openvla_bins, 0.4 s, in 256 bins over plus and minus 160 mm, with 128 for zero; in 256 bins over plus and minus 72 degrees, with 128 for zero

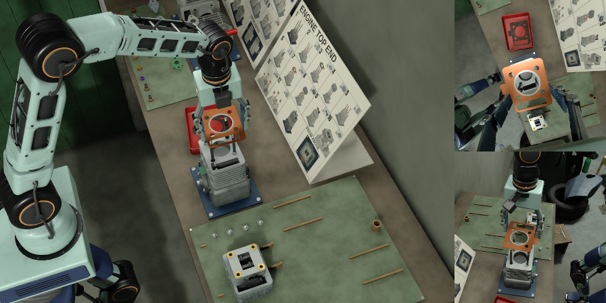R -9 -56 1537, 8 60 80, 96 -25 10, 91. Base. Camera 1469, -7 -60 -80

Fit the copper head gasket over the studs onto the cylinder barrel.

125 134 138 128 126 125 150 128 128 128
